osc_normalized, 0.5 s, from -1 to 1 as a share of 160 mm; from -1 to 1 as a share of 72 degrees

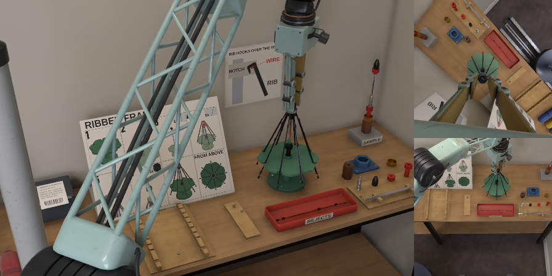R 748 669 292, 0 0 -100, -79 -61 0, 34. Camera 8 -562 1036, 31 80 -52, 93 -37 -1

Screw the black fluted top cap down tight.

[0.000, 0.000, 0.000, 0.000, 0.001, 0.269, 1.00]
